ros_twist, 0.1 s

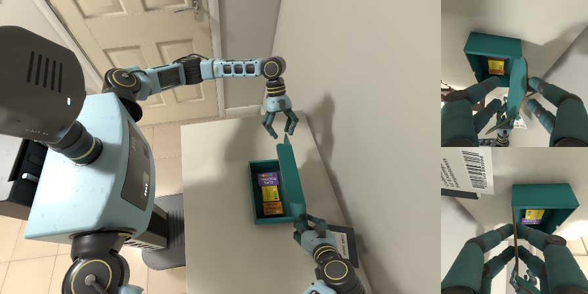R 556 -167 963, 9 64 -76, -99 11 -2, 0, tips 19 -6 130, 19 7 130, -19 8 131, -19 -4 131. L 559 143 994, 8 -64 -76, 100 9 2, 38, tips 19 27 131, 19 -28 131, -19 -27 131, -19 27 131. Base. Camera 324 -246 1659, 2 48 -88, 99 -13 -6

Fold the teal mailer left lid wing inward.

right_twist: {linear: {x: 0.000, y: 0.000, z: 0.000}, angular: {x: 0.00, y: 0.00, z: 0.00}}
right_gripper: {position: 0.001}
right_thumb: {thumb_x: 0.000, thumb_y: 0.000, thumb_z: 0.000}
right_index: {index_x: 0.000, index_y: 0.000, index_z: 0.000}
right_middle: {middle_x: 0.000, middle_y: 0.000, middle_z: 0.000}
right_ring: {ring_x: 0.000, ring_y: 0.000, ring_z: 0.000}
left_twist: {linear: {x: 0.005, y: -0.052, z: -0.057}, angular: {x: -0.01, y: 0.03, z: -0.02}}
left_gripper: {position: 0.038}
left_thumb: {thumb_x: 0.000, thumb_y: 0.000, thumb_z: 0.000}
left_index: {index_x: 0.000, index_y: 0.000, index_z: 0.000}
left_middle: {middle_x: 0.000, middle_y: 0.000, middle_z: 0.000}
left_ring: {ring_x: 0.000, ring_y: 0.000, ring_z: 0.000}
cmd_vel: {linear: {x: 0.000, y: 0.000}, angular: {z: 0.00}}
